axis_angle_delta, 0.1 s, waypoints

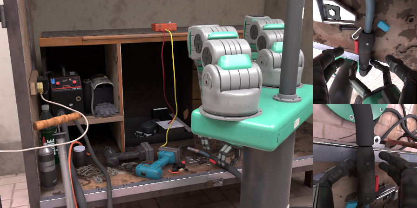R 284 -284 429, 13 42 -90, 31 84 44, 45, tips 0 -28 144, 12 34 147, -12 35 147. L 369 -316 491, -23 16 -96, -35 -93 -8, 78, tips 0 48 145, 12 -47 146, -12 -47 146. Camera -379 1138 1164, 58 -77 -27, -80 -60 -2

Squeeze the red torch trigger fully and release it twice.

right position: -0.4 -1.5 2.9; rotation: 0.05 0.26 0.96 0.7; gripper: 9.7; thumb: 0.0 -4.0 -0.2; index: 0.0 1.4 0.0; middle: 0.0 1.2 0.0
left position: 0.8 -0.6 3.4; rotation: 0.41 0.63 0.66 0.4; gripper: 7.8; thumb: 0.0 0.0 0.0; index: 0.0 0.0 0.0; middle: 0.0 0.0 0.0
